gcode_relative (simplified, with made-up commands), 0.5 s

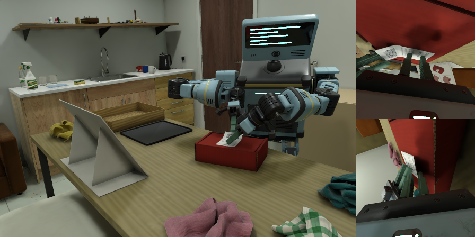R 553 -135 102, 85 6 -52, -53 6 -85, 12. L 630 -133 91, -11 -70 -70, 99 -16 1, 20. Base. Camera 1651 53 475, -90 -35 -27, -35 94 -6

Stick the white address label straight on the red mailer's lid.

T1 G91 G1 X-31.8 Y-12.1 Z4.6 A0.4 B0.2 C10.4 S12.2
T2 G91 G1 X0.0 Y0.0 Z2.1 A0.0 B0.0 C0.0 S19.9
